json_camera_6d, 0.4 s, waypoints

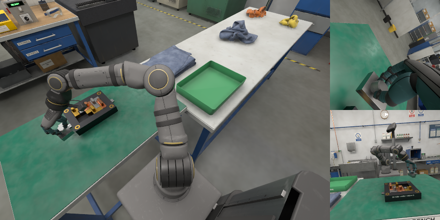R -410 75 554, -15 51 85, -63 61 -48, 14, tips 13 26 104, 21 52 106, 5 52 105. Base. Camera 598, 0 -61 -79
{"arm": {"position": [-0.410, 0.075, 0.554], "rotation": [0.763, 0.604, -0.231, -0.629, 0.612, -0.479], "gripper": 0.014, "thumb": [0.013, 0.026, 0.104], "index": [0.021, 0.052, 0.106], "middle": [0.005, 0.052, 0.105]}, "base": [0.000, 0.000, 0.000]}

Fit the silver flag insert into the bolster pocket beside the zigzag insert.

{"arm": {"position": [-0.406, 0.042, 0.578], "rotation": [0.257, 0.866, -0.428, -0.965, 0.203, -0.166], "gripper": 0.000, "thumb": [0.017, 0.052, 0.092], "index": [0.018, 0.037, 0.100], "middle": [0.005, 0.041, 0.100]}, "base": [0.000, 0.000, 0.000]}
